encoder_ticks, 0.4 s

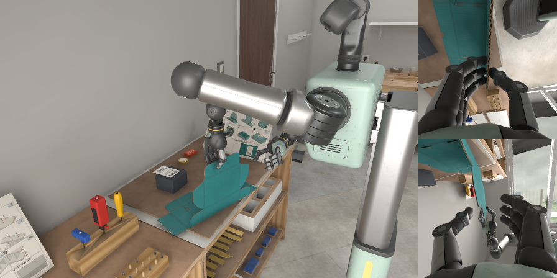R joints 10 76 -59 120 -5 27 -47, 373 -138 1009, 26 93 -26, -95 29 8, 50, tips 0 -35 145, 23 33 146, 0 33 147, -23 33 146. L joints 110 26 -113 114 -69 9 157, 470 98 1079, 3 -1 -100, -95 33 -3, 2, tips 0 11 146, 23 -9 147, 0 -9 146, -23 -7 147. Torso joints 866. Base. Camera -88 993 1654, 50 -77 -40, -84 -54 -3
2167,2915,1376,3408,1987,2356,1508,50,0,-35,145,23,33,146,0,33,147,-23,33,146,3297,2339,759,3341,1261,2151,3839,2,0,11,146,23,-9,147,0,-9,146,-23,-7,147,866,0,0,2048

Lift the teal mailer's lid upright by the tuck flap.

2168,2913,1376,3409,1987,2354,1508,50,0,-35,145,23,32,146,0,32,147,-23,33,146,3298,2341,759,3344,1261,2151,3839,0,0,4,142,23,-4,146,0,-6,145,-23,-3,146,866,0,0,2048
